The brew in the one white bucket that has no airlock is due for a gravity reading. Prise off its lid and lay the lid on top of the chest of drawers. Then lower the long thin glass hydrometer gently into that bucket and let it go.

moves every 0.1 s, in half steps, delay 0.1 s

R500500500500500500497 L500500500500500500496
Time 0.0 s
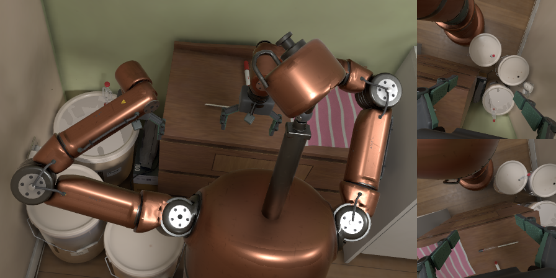C557 R564801451500600500400500508138e650750455 L478809447500600500400500508138e421773385

R500502503500504500500 L493504496501498499500
R501506510500508500491 L483510491503492497486e493518476
R501512521500518500500 L461522483504484493500e486536443
R503520537501526501486 L438536477509474489483
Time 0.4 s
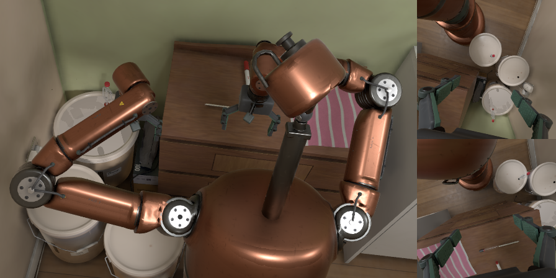C557 R564802453500600500401500513127e650750455 L475810446502600501400502505124e420775381

R502528548501536501500 L417548470510468485500
R504532555501542501485 L406556464511462483481
R504534555501544501500 L403556461511462483500
R504534558501546501487 L401558460511460483486e521566364
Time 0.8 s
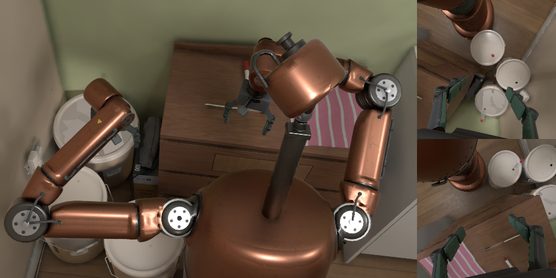C557 R565807462499600500406499535109e651753456 L460820440511599509402512484101e419787359

R504534558503544500500 L403560461513460485500
R502534559503546500486 L403562461511460486484
R502534559503544500500 L408566464511462486500
R502534559501546501485e496506504 L413572465510464485489
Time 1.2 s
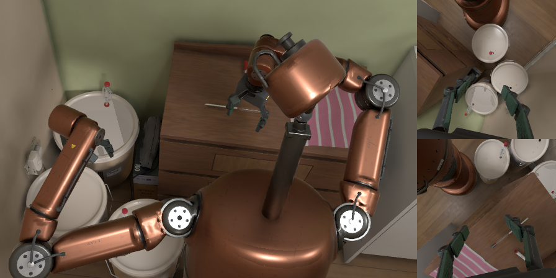C557 R565813472500600501420499560091e651755458 L443830434518597519410524463082e424799338

R504534558501544501500e497510506 L418580466511466486500
R504532558501546501486e496506504 L422584467510468487489
R504534558501544501500e494514508 L428590467509468489500
R504534561501546501486 L432594471509470489492
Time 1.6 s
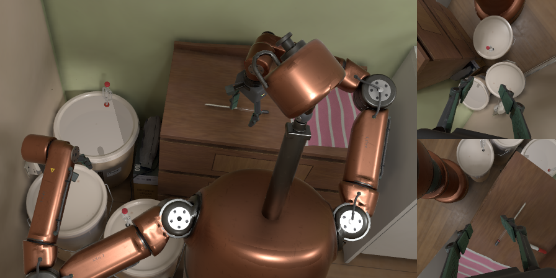C557 R566819483500600501439499579074e650757459 L429845428522593529422534448067e432810325

R504532558503544500500 L438600468509470489500
R504534558503544500485 L442606470507472490495
R502534559503544500500 L448614473507474490500
R504534558501546501486 L451618473506474492497
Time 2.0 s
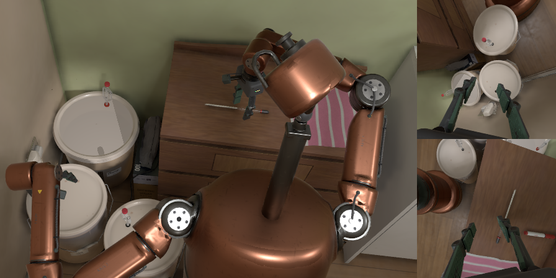C557 R566825493500600502462498593055e648760461 L418863423523590537435542437059e439820318

R504534558501546501500 L455622474507476493500
R504534558501544501487 L455622474506476492497
R504534558504544501500 L458624474507478493500
R504532555504542501493 L458624474506476492497
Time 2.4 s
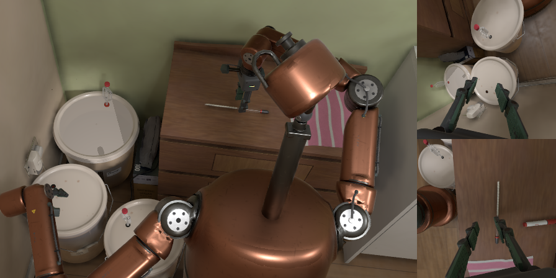C557 R567831503500600503489497599039e645764463 L410885419523587544447549431053e446832315

R503526545503534500500 L458626474506476492500
R503518534501526501500 L456624476506476492497
R501512518 L458626474506478492500
R501506507501508501500 L458624474507478493497
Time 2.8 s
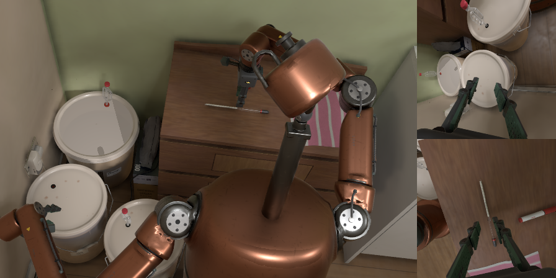C557 R567835510500600504507496600036e642766464 L403907414522584550460554426046e451843317

L458622474506478492500
L459618476506476492500
L466600480504480493500
L476574484504486496500
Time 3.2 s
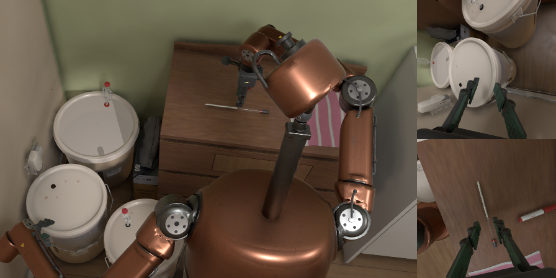C557 R567836510500600504508496600036e643766464 L396928410520580556473560424043e454854322

L486542491501492499500
hold
L497504497
hold
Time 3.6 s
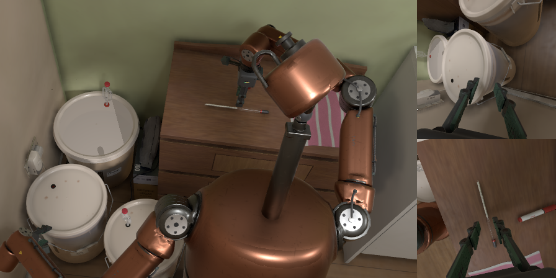C557 R567836510500600504508496600036e643766464 L394934409518580558476560424043e454856324

hold
hold
hold
hold
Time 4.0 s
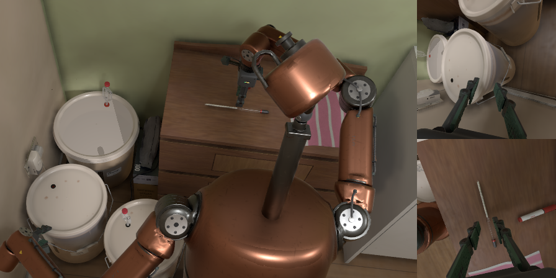C557 R567836510500600504508496600036e643766464 L394934409518580557476560424043e454856324

L500496500
hold
hold
hold
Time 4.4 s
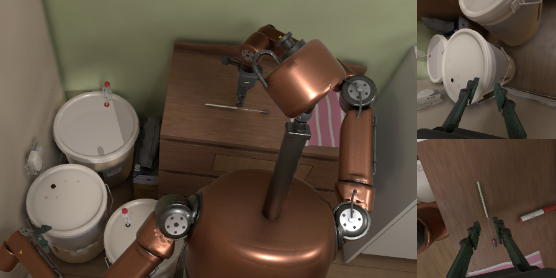C557 R567836510500600504508496600036e643766464 L394933409518580557476560424043e454856324

R503500500 L500500500
R511502500 L501502501
R525508497 L501506504
R550518496 L503510509
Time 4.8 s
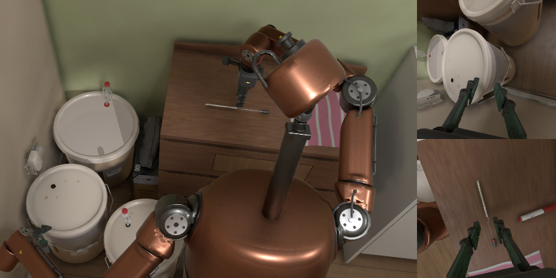C557 R569836510500600504508496600036e644767464 L394934409518580557476560424043e454856324

R571528495500502500500 L503516514
R588536495e578506485 L503522520
R588540495 L504526521
R564548496 L503528520
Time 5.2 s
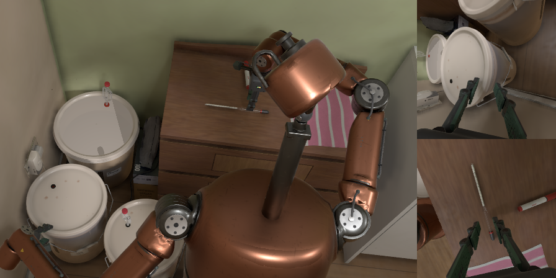C557 R582842509500600504509496600036e656768462 L395937412519580557476560424043e454858327

R535552499 L504524518
R511550500499500499500 L503518514
R503536503 L501512510
R500518500
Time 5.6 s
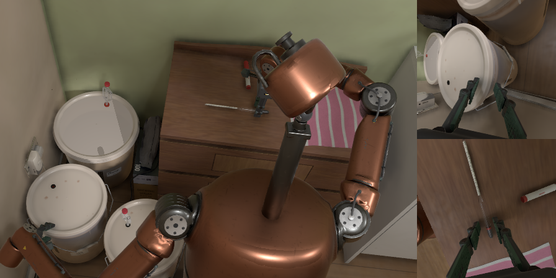C557 R586850509500600504509496600036e660772462 L395941415518580557476560424043e454860329

hold
hold
R500498500500500500474 L501498499500500500460
L501500499500500500460
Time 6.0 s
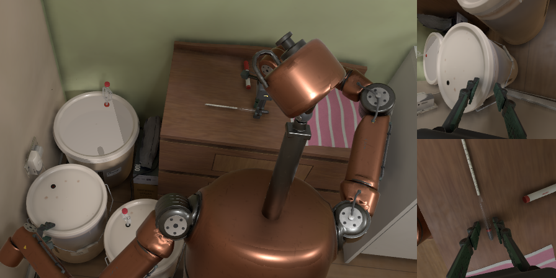C557 R586851509500600504509496600036e660772462 L395941415518580557476560424043e454860330

L501500499500500500460
L500500500500500500461
hold
hold
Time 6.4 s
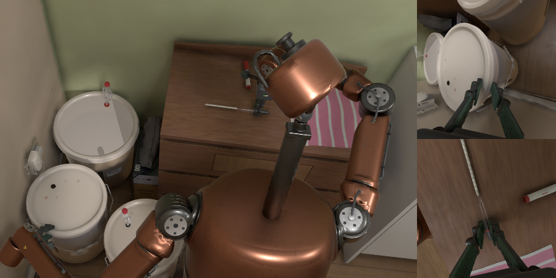C557 R586851509500600504509496600014e660772462 L395941415518580557476560424026e454860329

hold
R501500499500500500495
L499502499501500501500
hold
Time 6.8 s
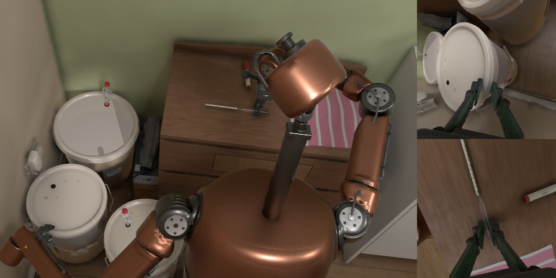C557 R587851509500600504509496600014e660772462 L395941415518580557477559423025e454860329

L499502499
hold
R499498499
R499492499 L499498499
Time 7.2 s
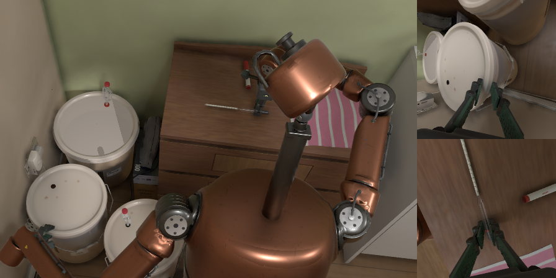C557 R587851509500600504509496600014e660772462 L395941415518580557477560423024e454860329

R499484499 L499494499
R499466499 L499486499501502501500
R500452497 L499476499
R500442497 L499468499501502501500
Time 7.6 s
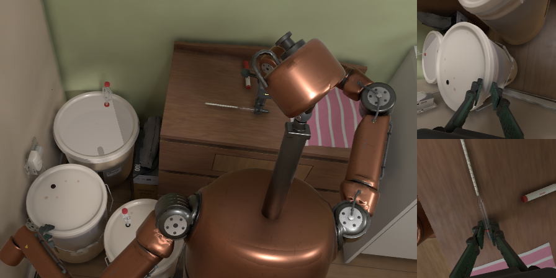C557 R586847509500600504509496600014e660770461 L395941415517581556477559422024e454860329

R503442497 L499458499501504501500
R504454499 L500468497
R501470499 L501482501
R500484497
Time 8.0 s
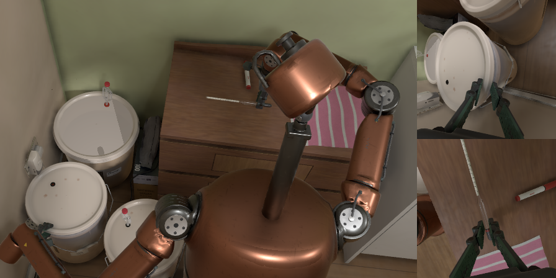C557 R586838509500600504509496600014e660767460 L395935415517581555475558422024e453857327

hold
hold
R500500500
hold
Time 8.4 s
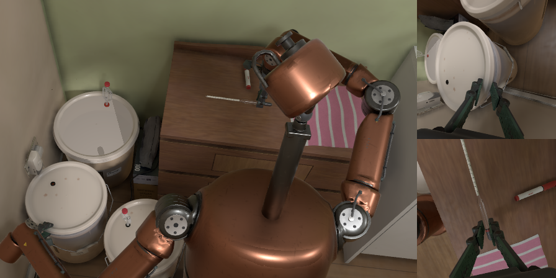C557 R586837509500600504509496600014e660766460 L395935415518581556475558423024e453857327

L500498497
R499498496500500503500 L506492489
R496496493499502507500 L510486476
R492494486496502516500 L523472452
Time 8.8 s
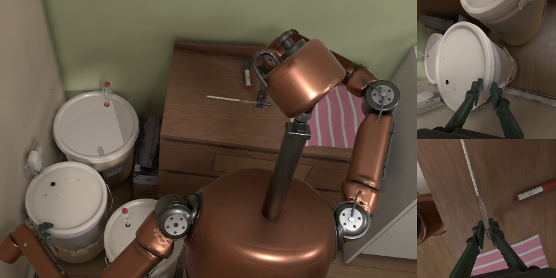C557 R586837508499600504509497600014e660766460 L396934414518581556475558423024e454857325

R487492479493504524500 L530458434501500499500
R483490474491504531500 L536444422
R482488470491504534500 L532430424
R482488470491504534500 L522408437
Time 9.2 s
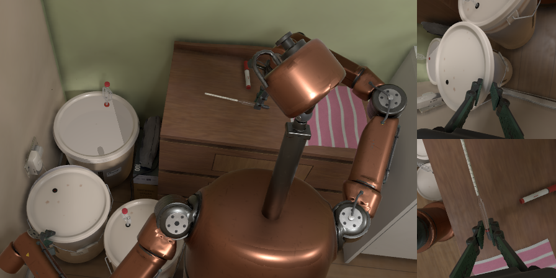C557 R583835504483599499511502599014e668770458 L401925401517581556476558422024e461851314

R480488469491504534500e554528483 L509388452
R482488470490504532500e548524483 L504374473
R483488474491504531500 L507370490500504497500
R486492480493502524500 L518374513501506499500
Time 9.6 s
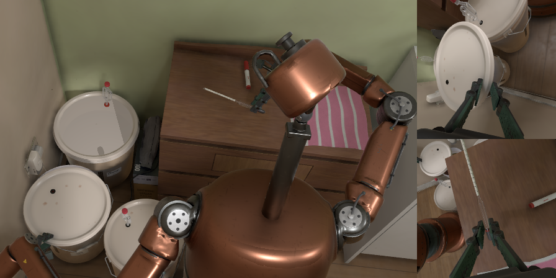C557 R580834499465593495513510599014e677774455 L403905395518581555475558422024e462840305

R490494487496502518500 L529382530501510499500
R496498493 L543390550501512499500
R499498496 L550394565501514499500e470460504
L556396574503516497500e463468514
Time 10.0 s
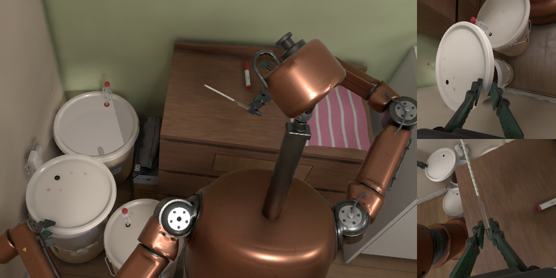C557 R579833498457590494513513598014e680777454 L409885402521582553471557424024e458830303

L556396577504516499500
L557398578504516499500
L559398577501516499500
L559398577501516499500
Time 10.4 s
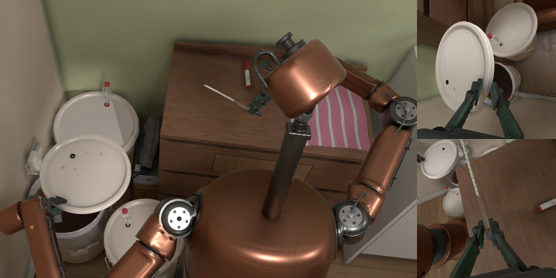C557 R579833497457590494513513598014e680777454 L419868416526582552464558427024e450824307

L559398577501516499500
L559400577504518499500
L562406580503518497500
L564418582503520497500
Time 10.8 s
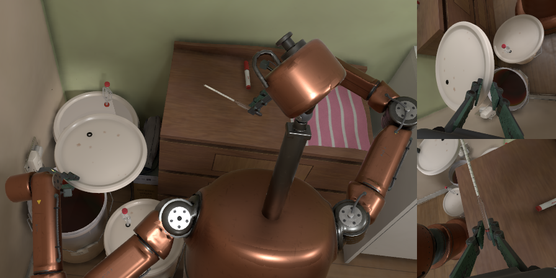C557 R579833498457590494513513598014e680777454 L429850429531582548456558431024e440816316

L569430587501522499500
L572444590503524500500
L576458594503526500500
L580474598503528497500
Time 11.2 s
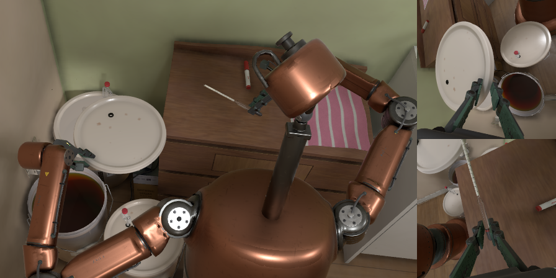C557 R579833498457590494513513598014e680777454 L441840445537582543447557437024e428809331

L584486602503532497500
L587496605503532497500
L590500605503534500500
L590502605503534500500e469440637
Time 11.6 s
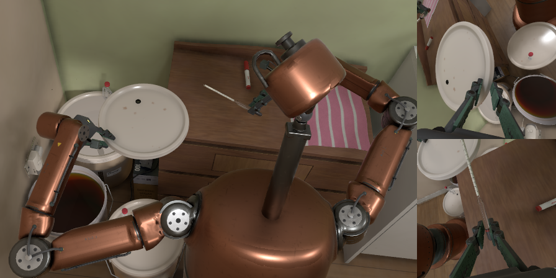C557 R579833498457590494513513598014e680777454 L456839463546582535436558449024e419803353

L590504605503534500500
L588504607504532499500
L588504607504532499500
L588502607503532497500
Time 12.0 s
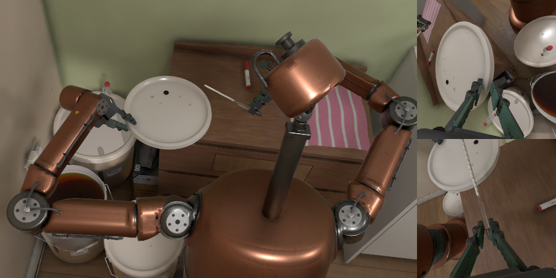C557 R579833498457590494513513598014e680777454 L472840482552582525427558464024e417790378

L588504607501534499500
L588504607501534499500
L587506605503532500500
L580510598503530500500e597408652
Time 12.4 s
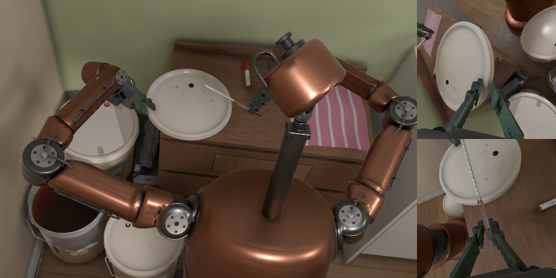C557 R579833498458590494513513598014e680777454 L487840500557581513421558480024e427770407

L569522587503526500500
L546544558
L524560530504508499500
L506554509
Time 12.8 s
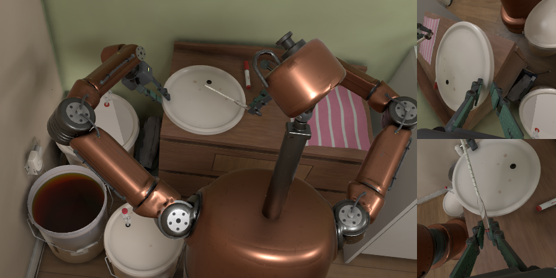C557 R579833498457590494512513598014e680777454 L497847512557582506419557490024e440763426

L500534500
L499516499
hold
hold
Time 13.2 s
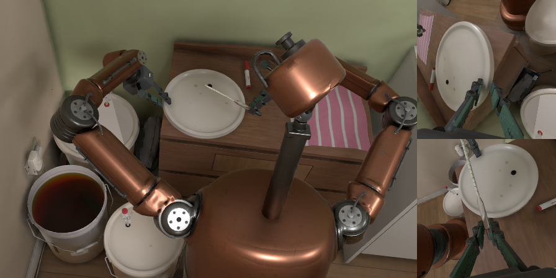C557 R579833498457590494513513598014e680777454 L497852512558581507419558490024e441764427

L499500499500500500500
hold
hold
L500500500
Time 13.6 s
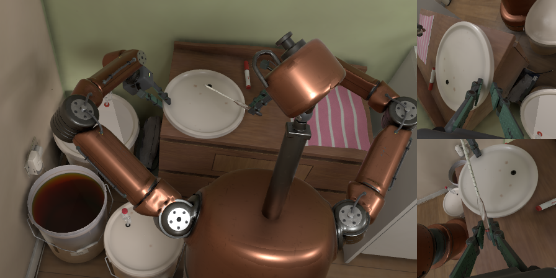C557 R579833498457590494513513598014e680777454 L497852512558581507419558490024e441764427

L500502500
hold
L500502500500500500518
hold
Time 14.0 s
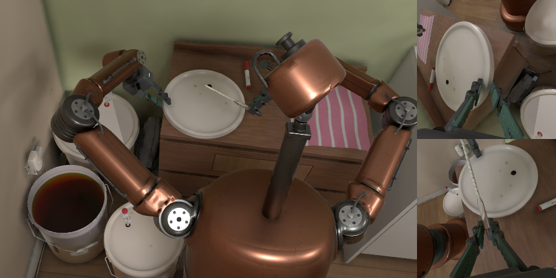C557 R579833498457590494513513598014e680777454 L497852512558581506419558490024e441764428

hold
hold
hold
hold
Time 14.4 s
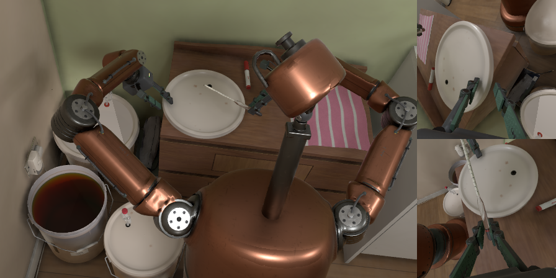C557 R579833498457590494512513598014e680777454 L497852512558581506419558490042e441764428

R499500499 L499496499
R487500490499500501500 L492488497
R470500479499500504500 L482472496
R442502459497502508500 L468450490
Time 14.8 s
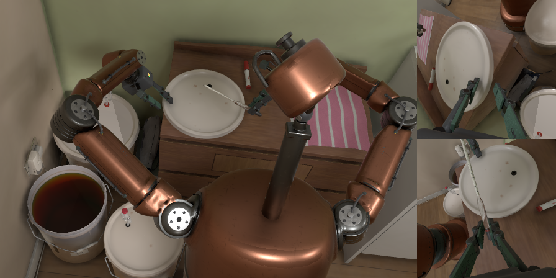C557 R577833496457590493512514598014e679777455 L496851512558581506419558490042e440764427

R417504441498502513500 L453432478497502500497
R397504427497502517500 L441416460493504496500
R387504423496502518500 L435408443490506493497
R385508426494504520500 L431404430487508490500
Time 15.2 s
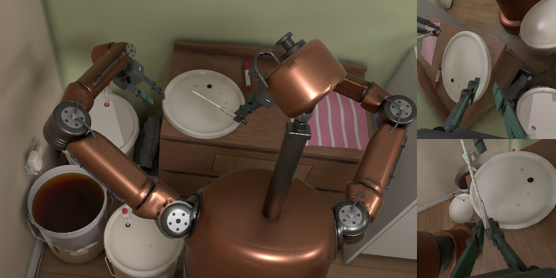C557 R561834485449586492513516598014e675779457 L487838506559580503420559489038e435764418

R383514430494504520500e450514527 L431404425487508490500
R382522437496504521500 L430404423487508490500
R382532445496502521500 L431406425487508490496
R382544454496502521500 L435410426487510490500
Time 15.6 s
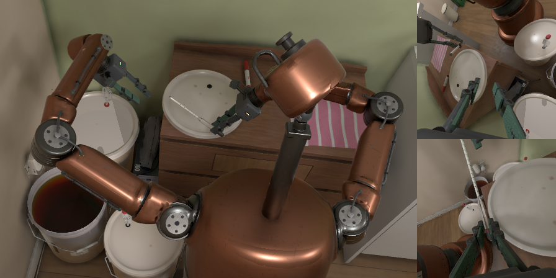C557 R540837474440579491512521597014e665782462 L475821494564577496423563489034e428769407

R381552465496502521500 L447422432487508490495
R384558474496504521500 L478458443490508493500
R391556478496504521500 L509498455493504496495
R414546484497504517500 L537532466
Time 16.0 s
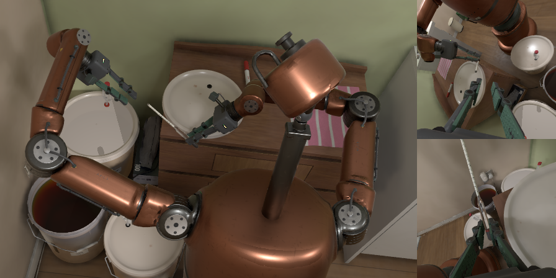C557 R520847468431571489511525596014e652792468 L469812483567573490426566488026e425772402

R439534490498502513500 L545544475
R469518497 L540540480
R487508499 L530528487
L516516493
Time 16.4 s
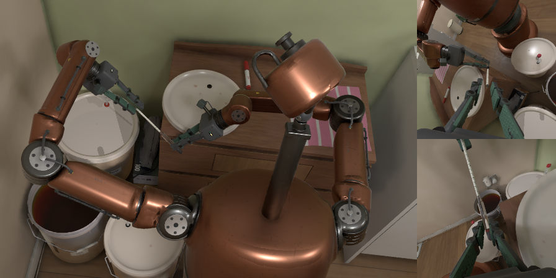C557 R512851467427567489510527596014e647798469 L476819480567573489426566488025e423776399

hold
L501500499
L501498499500500500481
hold
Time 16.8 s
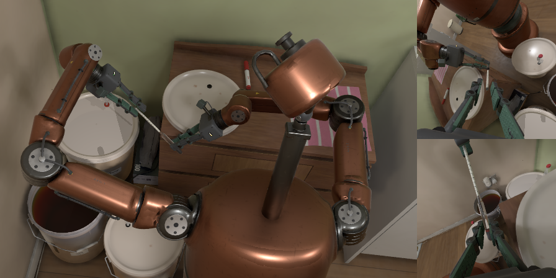C557 R512851467427567489510527596014e647798469 L476820479567573489426566488024e423776398

hold
hold
hold
hold
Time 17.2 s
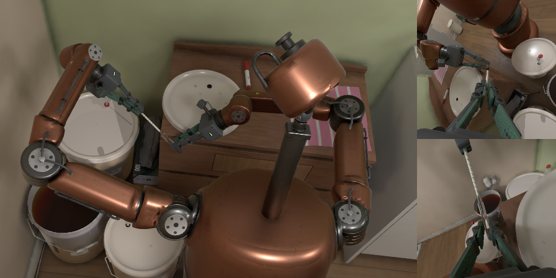C557 R512851467426567490510526596014e647798469 L476820479567573488426566488006e423776398

hold
L500498500500500500497
hold
hold
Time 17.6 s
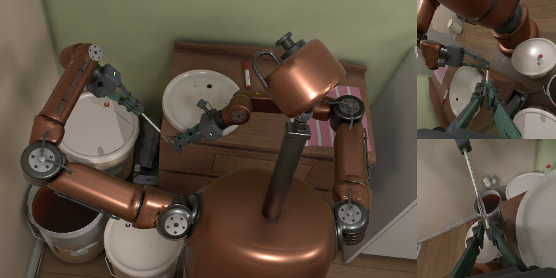C557 R512851467426567490510527596014e647798469 L476820479567573488426566488006e423776399

hold
hold
R501500499500500500532
hold
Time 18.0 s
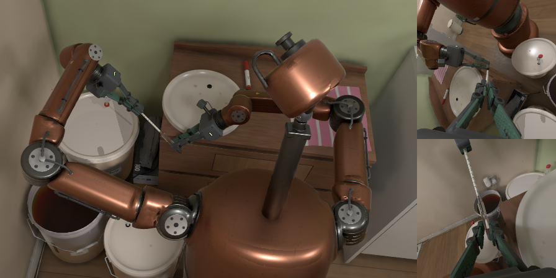C557 R512851467426567490510527596015e647798469 L476820479567573488426566488005e423776399

hold
R500498500
hold
hold
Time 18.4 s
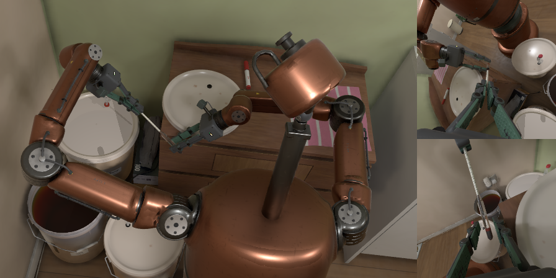C557 R512851467426567489510527596046e647798469 L476820479567573488426566488005e423776399

hold
hold
R503496500 L494504497501500501500
R510490501 L483510491503500506500
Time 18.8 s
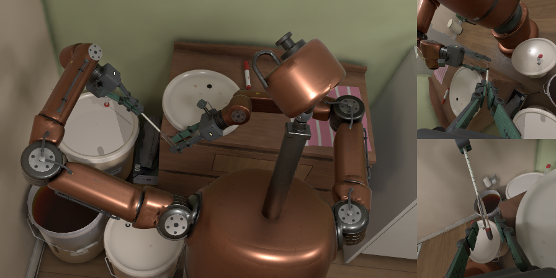C557 R512851467426567489510527596046e647798469 L476820479567573489426566488005e423776398

R525478503e524482496 L458524480506500514500
R541464505 L431538467508500523500e482534453
R554452506 L406552455513500530500
R558446507 L393558451514500534500
